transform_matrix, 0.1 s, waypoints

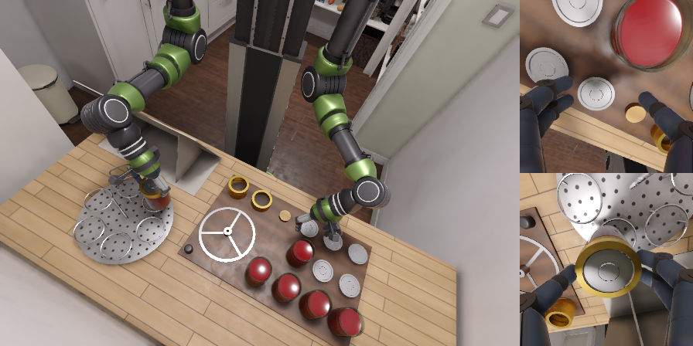R 421 -171 158, 0 1 -100, -34 -94 -1, 63, tips 0 -39 145, 12 41 147, -12 42 147. L 370 314 97, 7 0 -100, 25 -97 2, 74, tips 0 46 145, 12 -45 147, -12 -45 147. Base. Camera 703 122 800, -56 -2 -83, -26 95 15
right matrix: 0.942 -0.337 0.000 0.421 -0.337 -0.942 0.006 -0.171 -0.002 -0.006 -1.000 0.158; gripper: 0.063; thumb: 0.000 -0.039 0.145; index: 0.012 0.041 0.147; middle: -0.012 0.042 0.147
left matrix: 0.966 0.247 0.069 0.370 0.248 -0.969 -0.004 0.314 0.066 0.021 -0.998 0.097; gripper: 0.074; thumb: 0.000 0.046 0.145; index: 0.012 -0.045 0.147; middle: -0.012 -0.045 0.147
base: 0.000 0.000 0.000

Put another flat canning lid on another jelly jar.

right matrix: 0.945 -0.326 -0.007 0.469 -0.326 -0.945 -0.007 -0.333 -0.004 0.009 -1.000 0.159; gripper: 0.049; thumb: 0.000 -0.010 0.137; index: 0.012 0.016 0.142; middle: -0.012 0.017 0.142
left matrix: 0.921 0.389 -0.006 0.337 0.389 -0.921 0.014 0.319 0.000 -0.015 -1.000 0.076; gripper: 0.073; thumb: 0.000 0.046 0.144; middle: -0.012 -0.046 0.147
base: 0.001 0.000 0.000
